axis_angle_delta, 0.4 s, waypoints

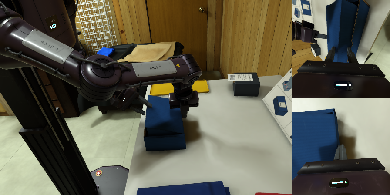R 528 16 868, 0 25 -97, 100 0 0, 0. L 369 19 911, 71 0 -70, -70 -1 -71, 38. Base. Camera 486 -655 1405, -13 83 -54, 99 6 -15

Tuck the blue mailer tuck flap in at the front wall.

right position: 0.0 0.0 0.0; rotation: -0.44 0.64 0.63 0.1
left position: -0.6 0.0 -0.1; rotation: 0.02 1.00 0.00 17.0; gripper: 3.8
base: 0.0 0.0 0.0
